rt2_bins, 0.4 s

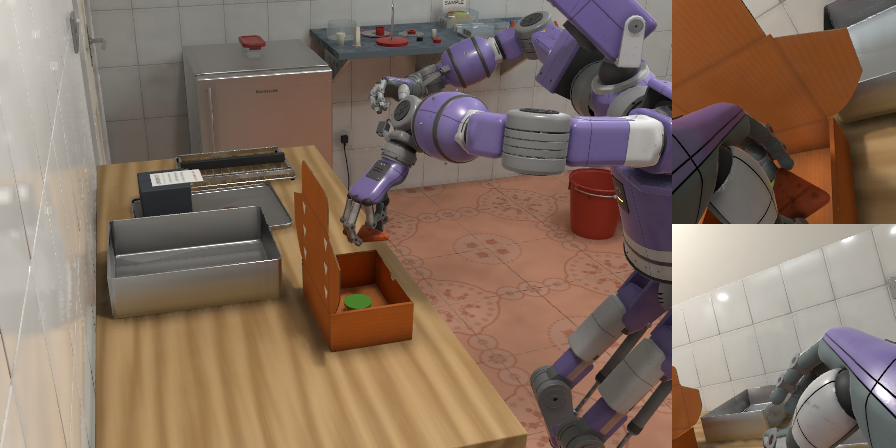R 456 -391 200, 25 87 -43, 86 0 50, 22, tips 15 28 124, 24 65 125, 6 65 125, -10 40 66. L 570 114 127, 0 0 -100, -80 -60 0, 45, tips 16 -17 124, 24 -77 125, 6 -77 125, -10 -41 59. Base. Camera 743 1392 752, -8 -90 -43, -100 9 0

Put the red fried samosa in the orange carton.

0 128 128 128 128 128 128 197 128 128 128 128 128 128 128 128 128 128 128 128 151 146 111 128 128 80 173 128 128 128 128 128 128 128 128 128 128 128 128 128 128 128
